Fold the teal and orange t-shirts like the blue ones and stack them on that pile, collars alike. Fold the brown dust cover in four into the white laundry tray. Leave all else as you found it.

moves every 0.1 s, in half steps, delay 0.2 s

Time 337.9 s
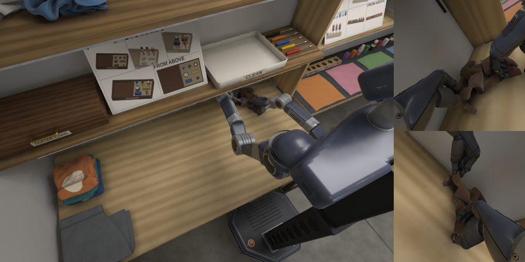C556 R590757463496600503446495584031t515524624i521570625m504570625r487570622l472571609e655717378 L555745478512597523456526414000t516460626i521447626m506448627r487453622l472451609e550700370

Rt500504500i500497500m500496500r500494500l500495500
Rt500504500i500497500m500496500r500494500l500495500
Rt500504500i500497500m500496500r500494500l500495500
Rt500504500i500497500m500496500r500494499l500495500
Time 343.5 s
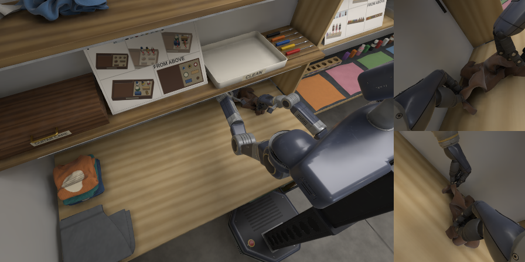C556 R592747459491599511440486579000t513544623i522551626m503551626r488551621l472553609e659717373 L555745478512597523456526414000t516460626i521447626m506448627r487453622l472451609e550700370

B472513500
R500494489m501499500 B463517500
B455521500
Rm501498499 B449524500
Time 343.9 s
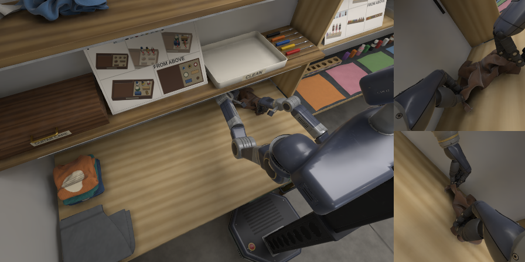C556 R592747454491599510440486579000t513544623i522551626m503551625r488551621l472553609e659717365 L555746474512597522456525414000t516460626i521447626m506448627r487453622l472451609e550700362

B445526500
Rm500498499 B442527500
B441527501
B442527501
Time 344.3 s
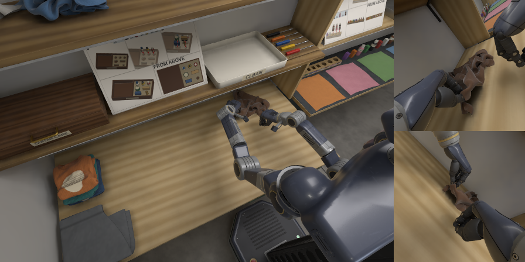C556 R592747430491599511440486579000t513544623i522551626m504551626r488551621l472553609e659717341 L555745450512597523456526414000t516460626i521447626m506448627r487453622l472451609e550700338

B446526500
B451523500
B457520500
B465516500
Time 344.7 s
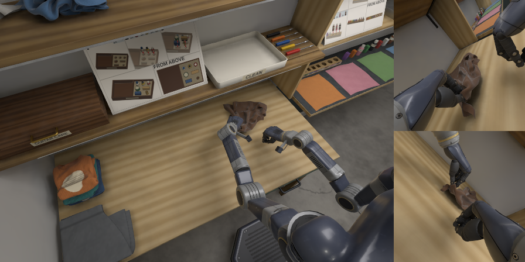C556 R591747402491599511440486579000t513544623i522551626m503551626r488551621l472553609e658717313 L554745421512597523456526414000t516460626i521447626m506448627r487453622l472451609e550700310

B475512500
Ri500498499 B485507500
L503502503500500500500
hold
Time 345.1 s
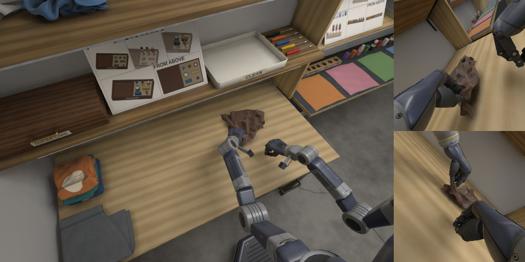C556 R591747381491599511440486579000t513544623i522551626m503551626r488551621l472553609e658717296 L554745400512597523456526414000t516460626i521447626m506448627r487453622l472451609e549699293

hold
hold
hold
hold
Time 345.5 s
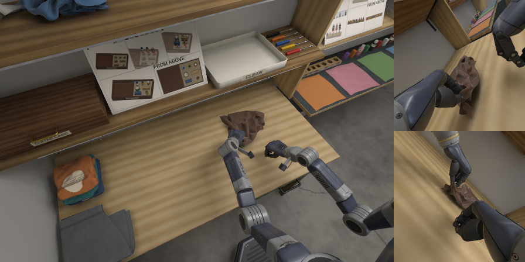C556 R591747381491599511440486579000t513544623i523551626m503551626r488551621l472553609e658717294 L554745400512597523456526414000t516460626i521447626m506448627r487453622l472451609e550699291

hold
hold
hold
hold
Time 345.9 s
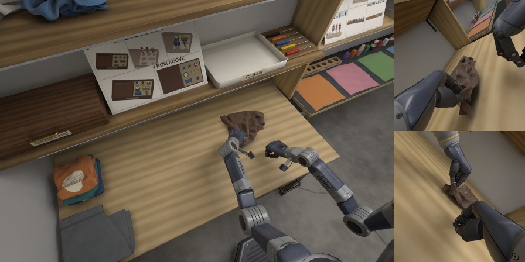C556 R591747380491599511440486579000t513544623i523551626m503551626r488551621l472553609e658717294 L554745399512597523456526414000t516460626i521447626m506448627r487453622l472451609e550700291

hold
hold
hold
hold
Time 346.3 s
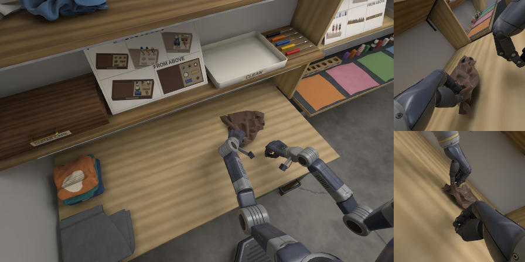C556 R591747380491599511440486579000t513544623i523551626m503551626r488551621l472553609e658717294 L554745399512597523456526414000t516460626i521447626m506448627r487453622l472451609e550700291

R507496499502500501500 L501486494503500499500
R516490498504498502500t501497501i500503501m500503500r499505501l499504501 L499472487505498498500
R525484498503496503500t501484502i500515502m499516502r499516501l499515501 L500458480506496496500
R532482497505496504500t501474501i501523501m499523500r500520501l499522500 L500448476508496497500
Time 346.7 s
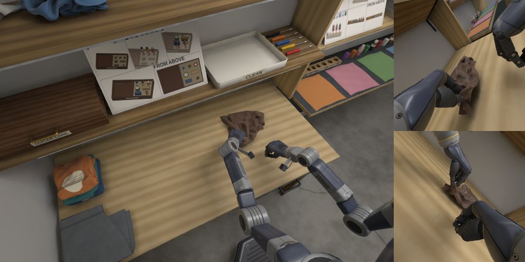C556 R592747380491599511440486579000t513544623i523551626m503551626r488551621l472553609e658717294 L554744399513596524456527414000t516460626i521447626m506448627r487453622l472451609e550700290

R536478499506494505500t500476500i500519500m501518500r501520499l501519499 L499438473511494496500
R536476499506494505500i499513499m501512499l501509499 L500432471511494494500
R538476499506494505500t500495500i498506499m501505499l501506499 L501428470511496494500
R537478497506494505500t501499501r500502500 L498428471511496496500
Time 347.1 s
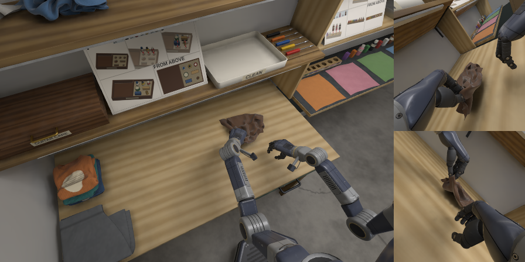C556 R597744380488598514439482577029t514525624i523568627m502569626r487568622l471571610e661718290 L554735395513595529459532414000t516460626i521447626m506448627r487453622l472451609e550705284

R534478498506494507500i499501499 L498430471511494494500
R534478498506494507500t501501500 L500430471511494494500
R534478498506494505500 L502430472511494494500
R530478496506494505500 L502428472511494494500
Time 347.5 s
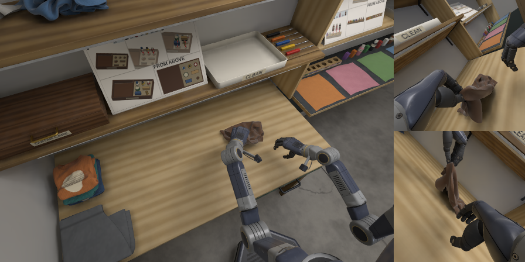C556 R606738380482597519436474572046t514516625i521577626m504576625r488577621l472579609e662718285 L554717389516591539465542416000t516460626i521447626m506448627r487453622l472451609e552709278

R528478497506494505500 L500430471511496496500
R526478496506494505500 L500428471511496496500
R526478496506494505500 L500428471511496496500
R524478495506494507500 L500430471511496496500
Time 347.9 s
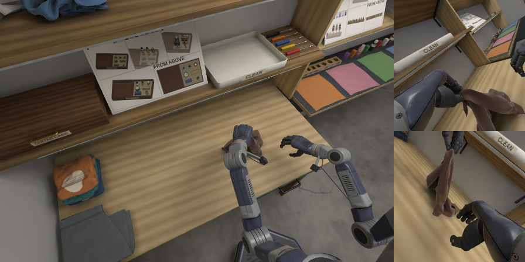C556 R612733380477595523434468568045t515517624i521577625m504577625r488577621l472580609e662717282 L554701383517586548471551419000t516460626i521447626m506448627r487453622l472451609e552710275

R524478495506494507500 L500430471511496496500
R521478496506494507500 L502428470511496496500
R521478496506492507500 L502428472512496497500
R522480495507492508500 L502430472512496499500
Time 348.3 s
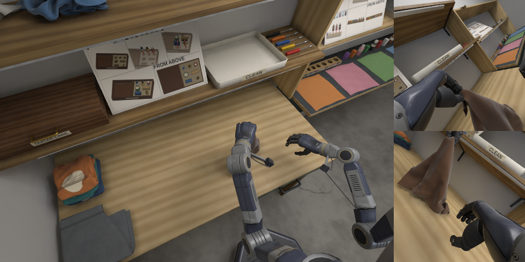C556 R617728380472592526432462563045t515517624i521577625m504577625r488577621l472580609e662717281 L554686378518581555475558423000t516460626i521447626m506448627r487453622l472451609e552710275

R522480495507492508500 L502428472510496498500
R520480494505492509500 L502428472511496496500
R517478497505492509500 L501428474511496496500
R515480496507492508500 L501428474511496496500
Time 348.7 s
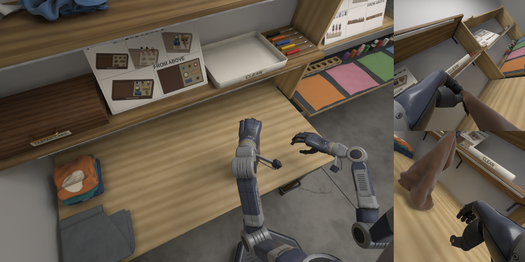C556 R622724379465589529431455557045t515517624i521577625m504577625r488577621l472580609e661717281 L555670372517576563479565427000t516460626i521447626m506448627r487453622l472451609e551709277

R515482496507492508500 L501428474511496496500
R513482495505492509500 L502428477512496497500
R508482497505492509500 L503428479512496499500
R505482498507492510500 L503428479510498498500
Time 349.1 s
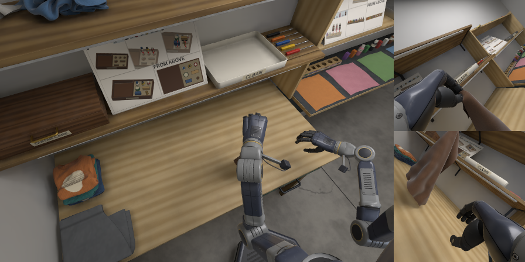C556 R625719379458585531431448550045t515517624i521577625m504577625r488577621l472580609e660717282 L555654367517570569483571432000t516460626i521447626m506448627r487453622l472451609e549706282

R503482497507492510500 L501426478511498496500
R502482496505492509500 L501426478512498497500
R501482498505492509500 L503426479512498499500
R503484499505492509500 L502428481510496498500
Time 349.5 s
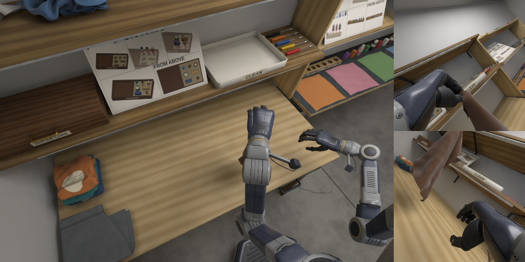C556 R626715379450581532432441543045t515517624i521577625m504577625r488577621l472580609e660717284 L555638363517564575486577438000t516460626i521448626m506448627r487453622l472451609e546699290

R503484499505492509500 L503426484512496497500
R503486497505492509500 L503426484512498497500
R501486498505492509500 L503432484510498498500
R501488498506492507500 L502440486510498498500
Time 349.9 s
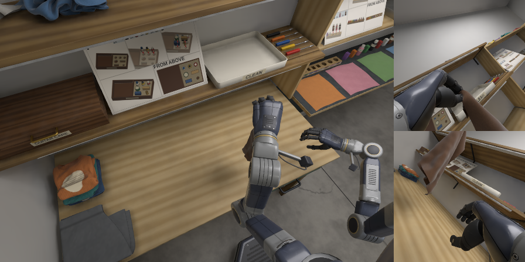C556 R626712379443576531434435537045t515517624i521577625m504577625r488577621l472580609e659718287 L555622360516557581489582444000t516460626i521448626m506448627r487453622l472451609e543690298

R501492498504494506500 L501452487507498499500
R501494498 L500466491504498500500
R501496498501498503500 L501482494
L502494496503500499500
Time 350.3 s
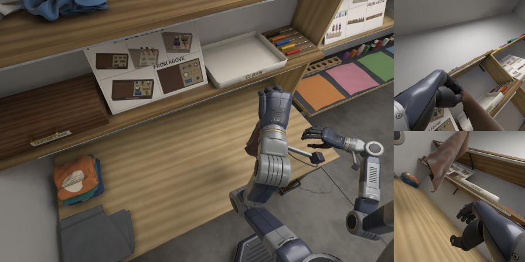C556 R626709379437571530436430531045t515517624i521577625m504577625r488577621l472580609e659718289 L556608357516551584491586450000t516460626i521448626m506448627r487453622l472451609e540681304

hold
R499498497 L499500497
hold
hold
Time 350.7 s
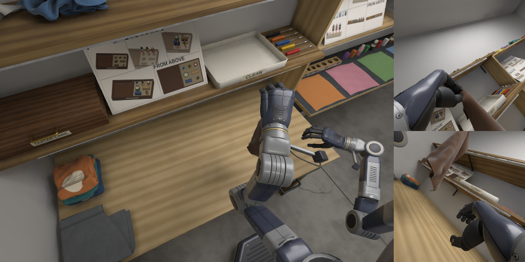C556 R626709379436570530436429530045t515517624i521577625m504577625r488577621l472580609e659718290 L556606357515550585491587451000t516460626i521448626m506448627r487453622l472451609e540680305

hold
L498500495
hold
hold
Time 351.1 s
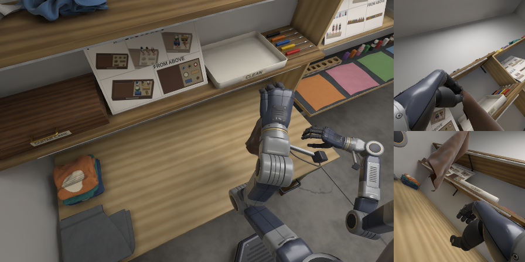C556 R626709379436570530436429530045t515517624i521577625m504577625r488577621l472580609e659718290 L556606357515550585491587451000t516460626i521448626m506448627r487453622l472451609e540680305

hold
hold
hold
E500493
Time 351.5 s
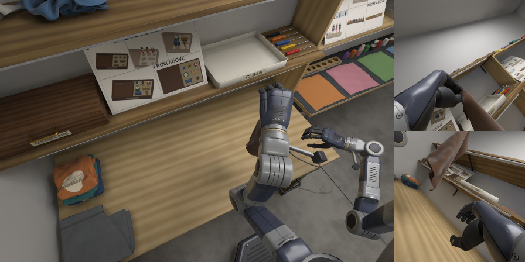C556 R626709379436570530436429530045t515517624i521577625m504577625r488577621l472580609e659718290 L555606357515550585491587451000t516460626i521448626m506448627r487453622l472451609e540680305

E500471
E500444
E500426
E500428
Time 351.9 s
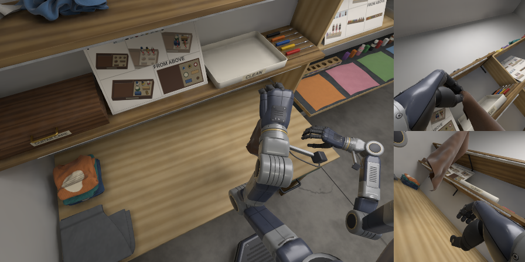C556 R626709379436570530436429530045t515517624i521577625m504577625r488577621l472580609e659718290 L555606357515550585491587451000t516460626i521448626m506448627r487453622l472451609e540680305

E500451
hold
hold
hold
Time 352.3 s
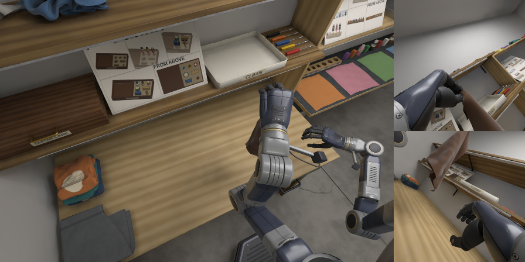C556 R626709379436570530436429530045t515517624i521577625m504577625r488577621l472580609e659718290 L555606357515550585491587451000t516460626i521448626m506448627r487453622l472451609e540680305

hold
hold
hold
hold
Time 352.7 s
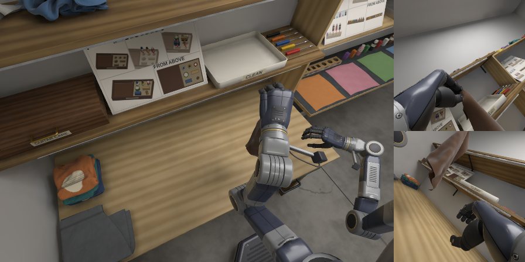C556 R626709379436570530436429530045t515517624i521577625m504577625r488577621l472580609e659718290 L555606357515550585491587451000t516460626i521448626m506448627r487453622l472451609e540680305

hold
hold
hold
hold
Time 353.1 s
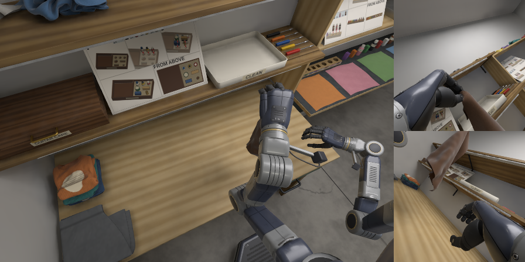C556 R626709379436570530436429530045t515517624i521577625m504577625r488577621l472580609e659718290 L555606357515550585491587451000t516460626i521448626m506448627r487453622l472451609e540680305

R492502494501500503500
R483504490504500506500
R473508486506498511500
R464512482506496516500
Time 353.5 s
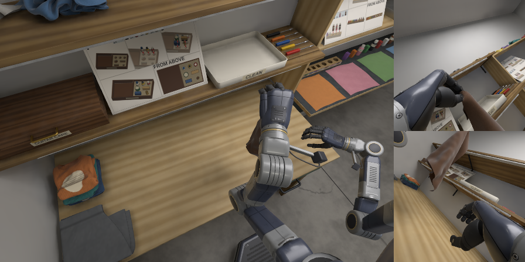C556 R625709379435570530437429530045t515517624i521577625m504577625r488577621l472580609e659718289 L555606357515550585491587451000t516460626i521448626m506448627r487453622l472451609e540680305

R457512478509496519500
R453514477511496520500
R452514476511496520500
R452516476508496521500
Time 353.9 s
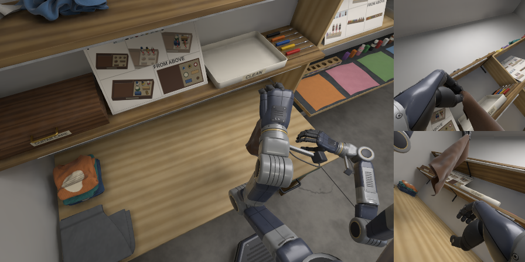C556 R618711375427561532445420525045t515517624i521577625m504577625r488577621l472580609e660717282 L555606357515550585491587451000t516460626i521448626m506448627r487453622l472451609e540680305

R453516479508496521500
R453514479509496519500
R457514478509496519500
R463512481508498517500
